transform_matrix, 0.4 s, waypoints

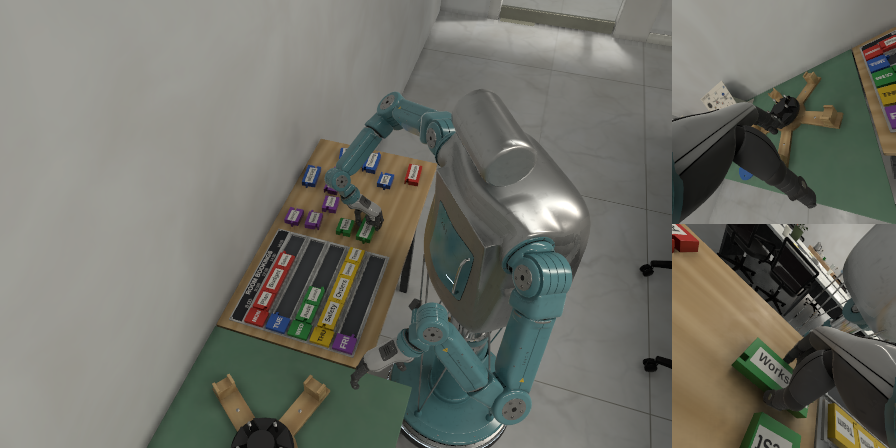R 209 -382 18, 0 0 -100, -80 60 0, 29, tips 15 16 124, 15 76 125, 7 44 71. L 402 237 227, 0 0 -100, -100 0 0, 96, tips 15 12 123, 21 -106 124, 4 -106 125. Base. Camera 655 804 1450, -18 -64 -75, -96 29 -2
right matrix: -0.600 -0.800 0.001 0.209 -0.800 0.600 0.000 -0.382 -0.001 -0.001 -1.000 0.018; gripper: 0.029; thumb: 0.015 0.016 0.124; index: 0.015 0.076 0.125; middle: 0.007 0.044 0.071
left matrix: 0.000 -1.000 0.000 0.402 -1.000 0.000 0.000 0.237 0.000 0.000 -1.000 0.227; gripper: 0.096; thumb: 0.015 0.012 0.123; index: 0.021 -0.106 0.124; middle: 0.004 -0.106 0.125
base: 0.000 0.000 0.000

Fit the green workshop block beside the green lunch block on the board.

right matrix: -0.668 -0.744 0.002 0.223 -0.744 0.668 -0.001 -0.371 -0.001 -0.002 -1.000 0.055; gripper: 0.014; thumb: 0.016 0.032 0.122; index: 0.017 0.060 0.122; middle: 0.007 0.044 0.067
